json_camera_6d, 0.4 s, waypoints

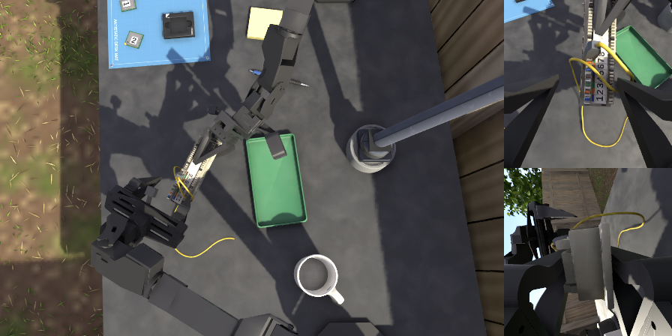R -99 -15 900, -68 73 8, 16 4 99, 26. L -152 44 880, 37 -43 83, 87 47 -14, 66. Camera 1836, 0 -20 -98
{"right": {"position": [-0.099, -0.015, 0.900], "rotation": [-0.716, -0.684, 0.139, 0.158, 0.035, 0.987], "gripper": 0.026}, "left": {"position": [-0.152, 0.044, 0.880], "rotation": [0.329, -0.770, -0.546, 0.870, 0.472, -0.141], "gripper": 0.066}}

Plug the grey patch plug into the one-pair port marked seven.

{"right": {"position": [-0.098, -0.014, 0.902], "rotation": [-0.720, -0.682, 0.127, 0.153, 0.022, 0.988], "gripper": 0.016}, "left": {"position": [-0.148, 0.043, 0.892], "rotation": [0.328, -0.776, -0.540, 0.874, 0.466, -0.138], "gripper": 0.066}}
